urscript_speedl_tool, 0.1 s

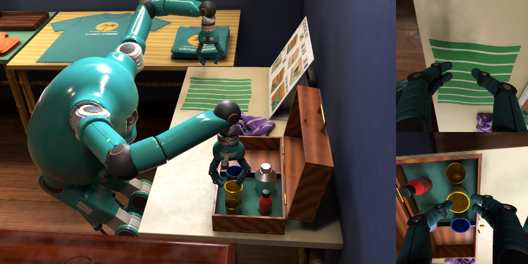R 41 900 1030, 1 100 -1, -99 1 13, 35, tips 0 -27 145, 12 25 146, -12 27 147. L -1 913 1850, -1 100 0, 99 1 -13, 35, tips 0 27 145, 12 -26 146, -12 -26 146. Base. Camera 1825, -3 57 82, 100 6 0

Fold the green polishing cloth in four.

speedl(in_tool([-0.231, 0.041, 0.000, 0.00, 0.00, 0.00]), a=5) # right
rq_move(183) # right
set_thumb([0.000, 0.000, 0.000]) # right
set_index([0.000, 0.006, 0.009]) # right
set_middle([0.000, 0.000, 0.000]) # right
speedl(in_tool([0.024, 0.066, 0.087, -0.01, 0.02, 0.04]), a=5) # left
rq_move(183) # left
set_thumb([0.000, 0.000, 0.000]) # left
set_index([0.000, 0.000, 0.000]) # left
set_middle([0.000, 0.000, 0.000]) # left
set_base([0.000, 0.000, 0.00])
